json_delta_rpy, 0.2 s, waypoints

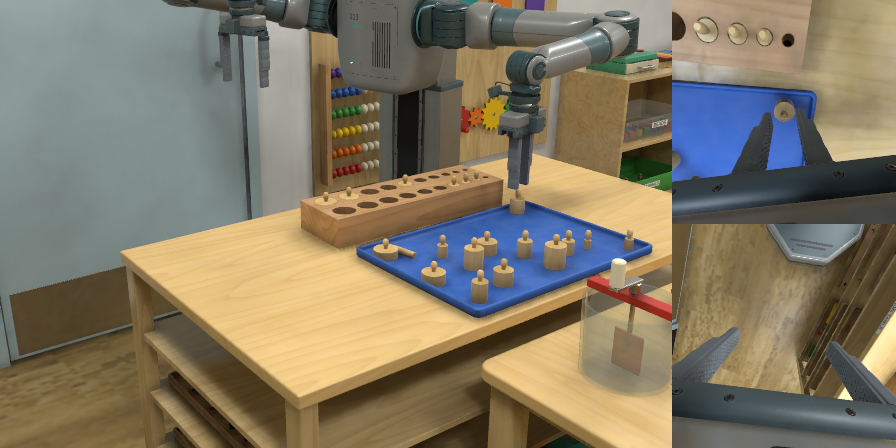R 511 -109 1017, 0 0 -100, 0 100 0, 128. L 350 614 843, 0 0 -100, -100 2 0, 34. Base. Camera 1993 1497 1432, -70 -62 -35, -66 76 -1

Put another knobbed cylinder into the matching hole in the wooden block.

{"right": {"position": {"x": -0.3, "y": 0.2, "z": 0.3}, "rotation": {"roll": 0.0, "pitch": -0.1, "yaw": 0.0}}, "left": {"position": {"x": -0.7, "y": -0.8, "z": -15.8}, "rotation": {"roll": -0.1, "pitch": 0.1, "yaw": 0.0}, "grip": 0.18}}
